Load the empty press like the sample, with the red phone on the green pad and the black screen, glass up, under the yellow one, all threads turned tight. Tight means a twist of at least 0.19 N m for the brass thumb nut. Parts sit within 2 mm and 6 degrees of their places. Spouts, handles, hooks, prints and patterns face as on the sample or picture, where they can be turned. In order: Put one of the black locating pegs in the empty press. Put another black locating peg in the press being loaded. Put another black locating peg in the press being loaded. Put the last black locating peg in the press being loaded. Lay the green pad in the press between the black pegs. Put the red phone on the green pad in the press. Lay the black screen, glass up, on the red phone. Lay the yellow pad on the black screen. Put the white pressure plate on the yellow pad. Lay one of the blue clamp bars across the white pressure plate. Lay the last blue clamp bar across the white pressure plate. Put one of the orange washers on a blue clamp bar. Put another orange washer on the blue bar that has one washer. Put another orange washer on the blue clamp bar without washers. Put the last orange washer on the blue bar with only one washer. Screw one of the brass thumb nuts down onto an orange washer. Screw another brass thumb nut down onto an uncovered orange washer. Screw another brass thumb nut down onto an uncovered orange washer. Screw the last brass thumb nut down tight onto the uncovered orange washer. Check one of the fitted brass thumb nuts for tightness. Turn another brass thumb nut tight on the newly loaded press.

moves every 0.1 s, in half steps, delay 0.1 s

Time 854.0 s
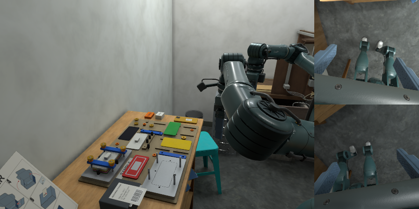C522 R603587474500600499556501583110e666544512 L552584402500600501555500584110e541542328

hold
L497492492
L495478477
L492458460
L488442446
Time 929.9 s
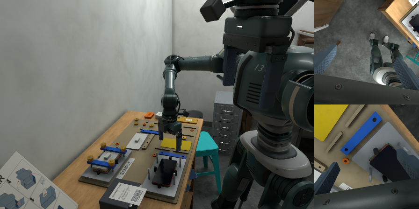C522 R510635463499600501553502415110e524555534 L539530340499600500481499598110e595511304

R524502604503556501500
R525504601503556501500
R525504601502556499500
R524506599502556499500
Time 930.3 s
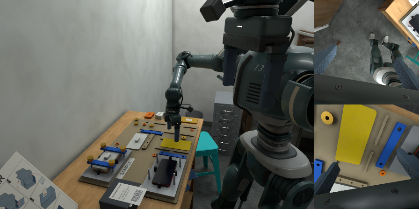C522 R515635482499600502519502402110e539554547 L539530340499600500481499598110e595511304

R521508589503552498500
R518510577503548498500
R513510559502536499500
R508510539502522499500
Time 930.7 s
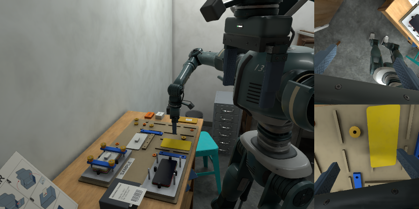C522 R520637504502600504476504403110e560551558 L539530340499600500481499598110e595511304

R505506520500512500500
hold
hold
hold
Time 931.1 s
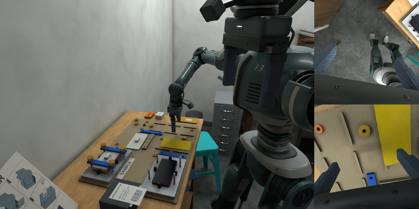C522 R521638507502600503468504405110e562551558 L539530340499600500481499598110e595511304

hold
hold
R496516500
R491534500
R491550500
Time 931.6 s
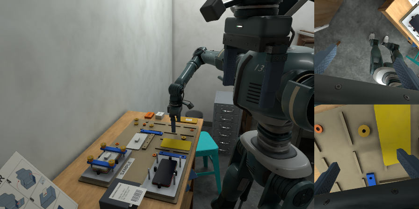C522 R520639507502600503469504405110e561551558 L539530340499600500481499598110e595511304

R494556501
R499554503
R501544502e472508488
R500532500
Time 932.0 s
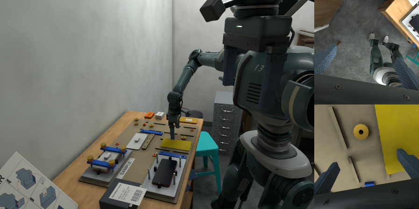C522 R519652508502600504469504405110e553554555 L539530340499600500481499598110e595510304

R498524501
R501514502
R502508503502498499500
hold
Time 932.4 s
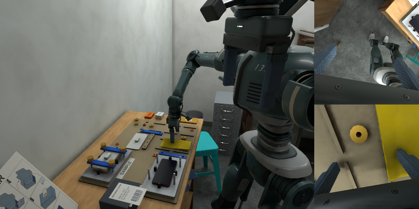C522 R519655507501600502469503405110e552555555 L539530340499600500481499598110e595510304

R502508503503500498500
hold
hold
R503504505
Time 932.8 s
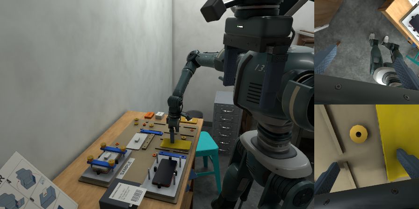C522 R518655507501600502469502405110e552555555 L539530340499600500481499598110e595511304

R503500505
hold
R502500503
hold
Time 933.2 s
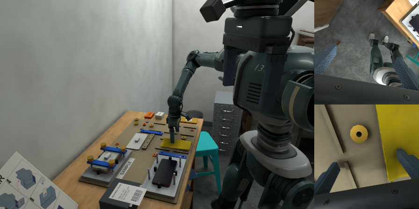C522 R519655507501600503469503405110e552555555 L539530340499600500481499598110e595511304

hold
R502502503502500499460
R502502503502500499460
R502502503502500499462
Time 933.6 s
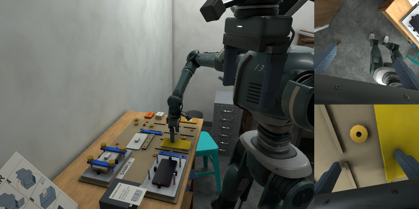C522 R518655507501600503469503405099e552555555 L539530340499600500481499598110e595510304

hold
hold
hold
hold
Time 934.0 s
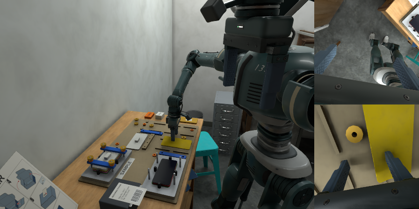C522 R518654505500600501470501405066e552555555 L539530340499600501481499598110e595510304

hold
hold
hold
R507496512
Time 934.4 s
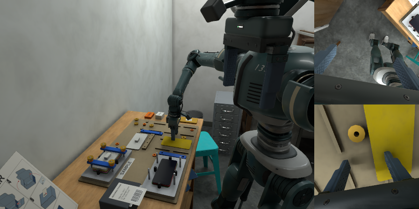C522 R518654506500600501470501405066e553554555 L539531340499600501481499598110e595511304

R505480509507502496517
R495470487506502499500
R488468467506502499500
R482472453
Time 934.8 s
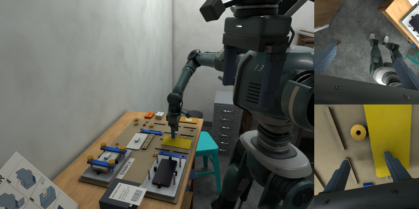C522 R518649504502600505468505405066e552554555 L539530340499600500481499598110e595510304

R480478449503502498500
R484486456
R488492467502502499500
R495496482
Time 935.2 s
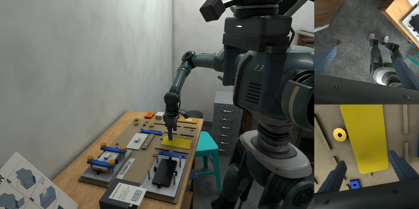C522 R515645496503600507467507406083e545555551 L539530340499600500481499598110e595510304

hold
hold
hold
R501518502
R503534501502502499500
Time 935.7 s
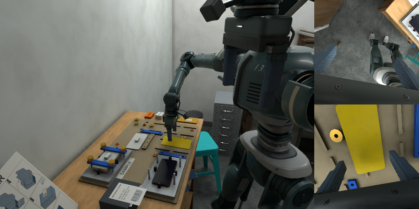C522 R514645494503600507467508406083e542555550 L539530340499600500481499598110e595510304

R503542501
R501540502501502502500
R502534503e488506491
R502526503500500500500
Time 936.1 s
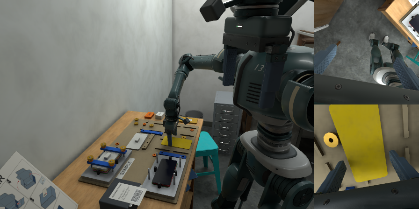C522 R514653494503600508466508406083e540559548 L539530340499600500481499598110e595510304

R498514501
hold
hold
hold
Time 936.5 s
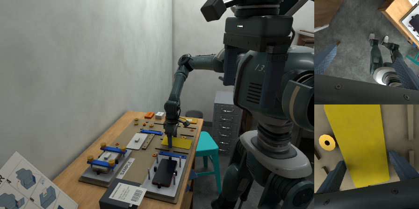C522 R515656495503600507466508406083e539559547 L539530340499600500481499598110e595511304

R500502500502500499483
hold
hold
R501500502
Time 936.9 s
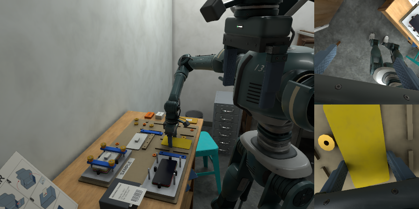C522 R514656494503600507466508406069e539559547 L539530340499600500481499598110e595511304

hold
hold
hold
R500480500
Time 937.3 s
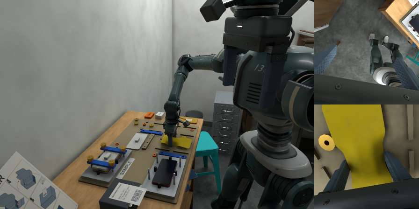C522 R515656495503600508466508406066e539559547 L539530340499600500481499598110e595511304

R500458500
R498444492500496500500
R495446480500490500500
R490450458498476501500
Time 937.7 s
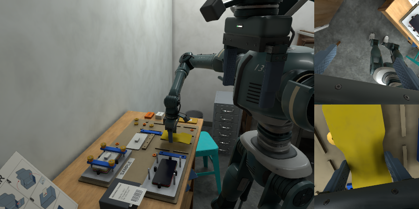C522 R514647493503600508468508406066e541556548 L539530340499600500481499598110e595511304

R487460436498462501500
R483470418497448499500
R481476410497440499500e431498440
R480480408497438499500e431492436
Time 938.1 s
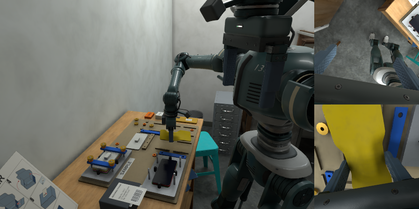C522 R511638477500600507504507400066e530555540 L539530340499600500481500598110e595510304

R481484405496436500500
R483488406496438500500
R483490406496438500500
R483496406496436498500
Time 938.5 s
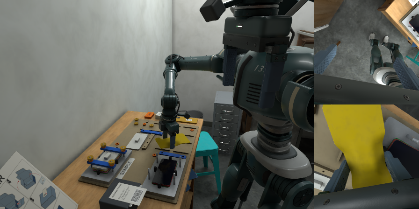C522 R507636456498600503549504413066e517555524 L539530340499600500481499598110e595511304

R480498403496436498500
R482502407496436498500
R483504409496436498500e469500414
R487508420499444498500
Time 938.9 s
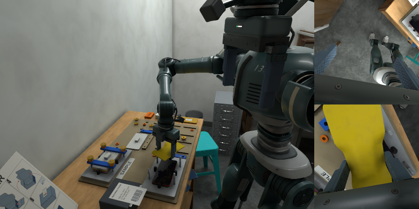C522 R504636438499600500581501441066e510556511 L539530340499600500481500598110e595511304

R488512433499454498500
R493518456499468498500
R496520477497484499500
R498514492498494501500
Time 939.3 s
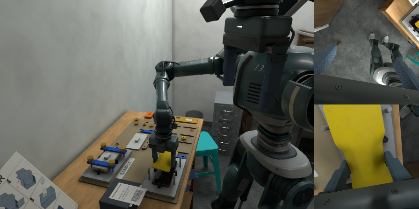C522 R502639425501600499595499468066e507558496 L539530340499600500481499598110e595511304

hold
hold
hold
R500516500
R499532498
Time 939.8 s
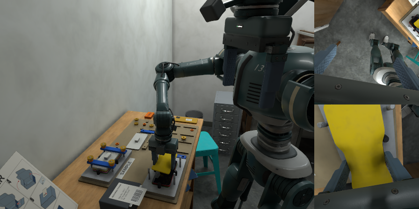C522 R501640425500600499595500469066e507558495 L539530340499600500481499598110e595511304

R500536500
R500530500
R500524500
R500518500
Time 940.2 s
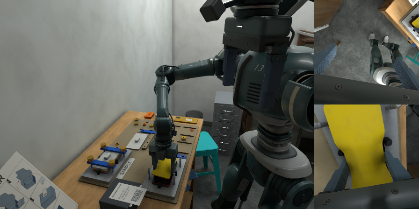C522 R501647425500600499595500469066e507562494 L539530340499600500481499598110e595511304

R500512500
hold
R500500500
hold
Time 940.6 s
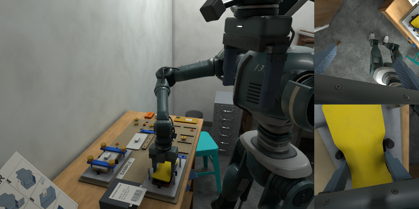C522 R501649425500600499595500469066e507564493 L539530340499600500481499598110e595511304

R500500500500500500515
hold
hold
hold
R500496500
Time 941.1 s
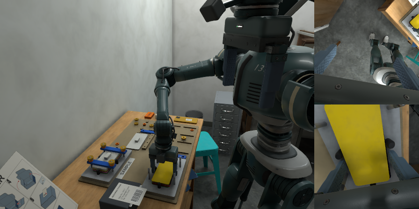C522 R501649425500600499595499469081e507564493 L539530340499600500481499598110e595511304

R499480503
R495462507500500500460
R487454526500500500460
R476454546500500500460
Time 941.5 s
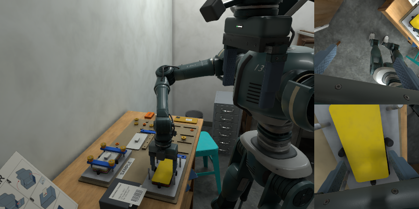C522 R501644426500600499595500469072e507560497 L539530340499600500481499598110e595511304

R467462567500498500460
R461472582
R457482591
R455490590
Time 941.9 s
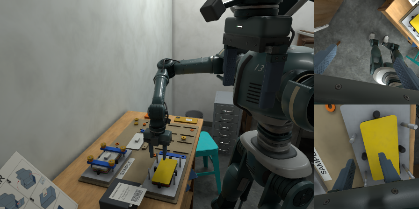C522 R494637439500600499595500470041e509556508 L539530340499600500481499598110e595511304

R455496590502500499500e525488557
R455500590502498499500e524484551
R454502593e529494550
R455504595e529500548
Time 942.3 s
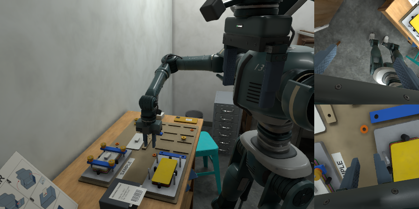C522 R485636458500600499596500470028e515553521 L539530340499600500481499598110e595511304

R454506593e527500540
R457510591e522502531
R455510590502498499500
R456510589
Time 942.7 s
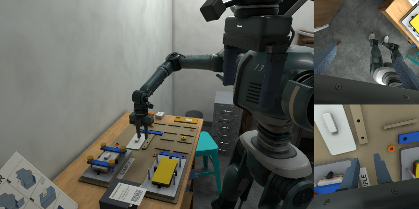C522 R475637478500600499596499471028e521553530 L539530340499600500481499598110e595510304

R460510580
R467510567
R474508552501498502500
R483504535
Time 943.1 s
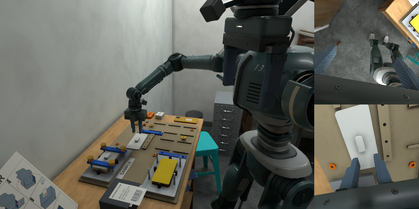C522 R466639497501600499596499472028e524554534 L539530340499600500481499598110e595510304

R492500518
R497500506
hold
hold
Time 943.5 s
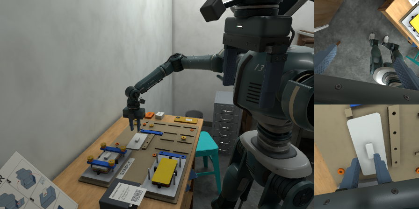C522 R464639501500600499596500472028e524555534 L539530340499600500481499598110e595510304

R505520493
R509540488
R508554491
R505554493
